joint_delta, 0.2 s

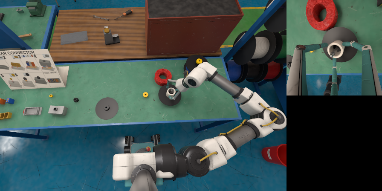R joints 95 73 -91 118 -88 73 2, 463 -218 90, 17 24 -96, -71 -65 -29, 60, tips 0 -33 198, 33 20 199, -32 20 199. Torso joints 303. Base. Camera 96 -12 982, 36 -1 -93, -5 -100 -1

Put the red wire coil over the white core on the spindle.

R551459528496490568567528t500481501i513507500m487507500 B500500500
